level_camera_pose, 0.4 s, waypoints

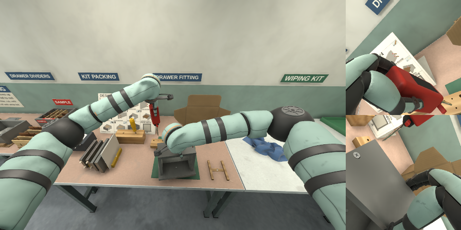R 27 439 342, 22 98 1, -9 1 100, 74, tips 8 -3 105, 18 84 105, 3 84 105. L -97 336 492, -1 100 1, 25 1 -97, 35, tips 17 -14 105, 16 -62 105, 3 -61 105. Base. Camera 631, 0 59 81, 100 0 0
R507610335522598501491501600074t500500500i500500500m500500500 L476584373499600501525501403035t500500500i500500500m500500500 B500500500

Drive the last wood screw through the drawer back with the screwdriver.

R507612335522598501491501600059t508551492i499465499m500480499 L482590374499600501525501403020t502454477i501530488m501516494
